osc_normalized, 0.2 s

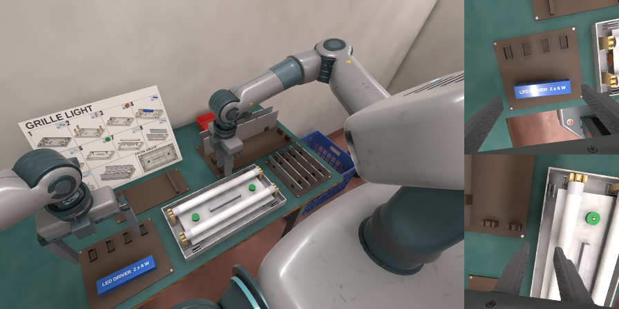R 510 -40 97, 0 0 -100, -100 -3 0, 40. L 394 344 166, 0 0 -100, 0 -100 0, 128. Base. Camera 54 221 734, 57 -37 -73, -51 -86 3

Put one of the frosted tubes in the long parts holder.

[-0.135, 0.150, -0.034, 0.000, 0.000, 0.000, 0.38, 0.000, 0.002, -0.001, 0.000, 0.000, 0.000, -1.00, 0.000, 0.000, 0.000]
